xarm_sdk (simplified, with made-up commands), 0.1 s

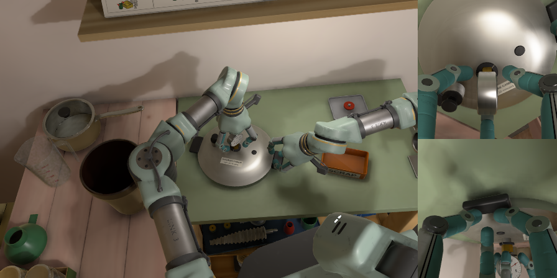R 493 -94 40, 46 32 -83, -16 95 28, 19, tips 0 -17 147, 16 9 147, -15 9 147. L 564 10 77, 0 0 -100, -61 -79 0, 44, tips 0 30 147, 25 -15 147, -27 -16 146. Base. Camera -18 187 962, 57 -10 -82, -31 -95 -10
right.set_servo_cartesian([493.0, -94.5, 40.1, 161.5, 29.2, -179.5])
right.set_gripper_position(112)
right.move_thumb(0.0, -16.6, 146.6)
right.move_index(15.7, 8.9, 146.6)
right.move_middle(-15.1, 8.6, 146.7)
left.set_servo_cartesian([563.8, 9.8, 77.1, 179.9, 0.2, -37.4])
left.set_gripper_position(263)
left.move_thumb(0.0, 29.9, 146.6)
left.move_index(24.9, -14.7, 146.8)
left.move_middle(-26.9, -15.7, 146.3)
base.move(0.0, 0.0, 0.0)

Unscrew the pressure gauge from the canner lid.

right.set_servo_cartesian([493.2, -95.1, 35.1, 161.5, 28.8, -179.7])
right.set_gripper_position(152)
right.move_thumb(0.0, -24.7, 149.9)
right.move_index(17.6, 9.7, 147.5)
right.move_middle(-14.8, 9.0, 146.8)
left.set_servo_cartesian([564.7, 10.1, 65.8, 179.9, 0.2, -37.5])
left.set_gripper_position(210)
left.move_thumb(0.0, 24.9, 146.6)
left.move_index(19.9, -11.7, 146.8)
left.move_middle(-22.9, -13.7, 146.3)
base.move(0.0, 0.1, 0.0)
